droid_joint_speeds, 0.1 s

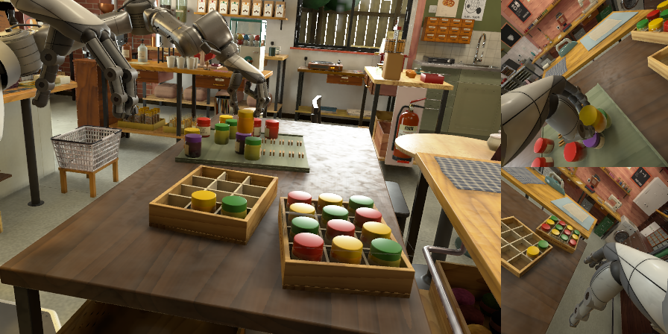R joints 75 73 -35 97 -104 94 -142, 617 -291 253, 0 0 -100, 100 0 0, 104, tips 9 -10 133, 25 112 135, 6 113 135, -11 113 131. L joints 97 77 -93 109 72 -59 64, 711 325 141, 0 1 -100, -100 -6 0, 36, tips 14 -22 134, 26 -76 136, 7 -74 135, -11 -47 60. Torso joints 579. Base. Camera 938 -800 365, -17 93 -32, 98 20 6

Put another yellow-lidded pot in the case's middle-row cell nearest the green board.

[-0.01, 0.00, 0.00, 0.00, 0.00, -0.01, 0.00, 0.00, 0.000, 0.000, 0.000, 0.000, 0.000, 0.000, 0.000, 0.000, 0.000, 0.000, 0.000, 0.000, 0.15, -0.45, -0.07, -0.02, -0.13, -0.59, 1.06, 0.79, 0.000, 0.000, 0.000, 0.000, 0.000, 0.000, 0.000, 0.000, 0.000, 0.000, 0.000, 0.000, 0.002, 0.000, 0.000, 0.00]
